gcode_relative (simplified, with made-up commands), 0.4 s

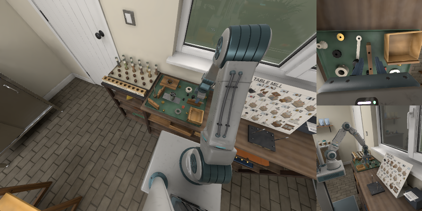R 506 52 78, -1 0 -100, -100 -2 1, 34. Base. Camera -14 174 754, 47 18 -87, 35 -94 0

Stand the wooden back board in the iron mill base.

G91 G1 X-0.9 Y5.5 Z-25.5
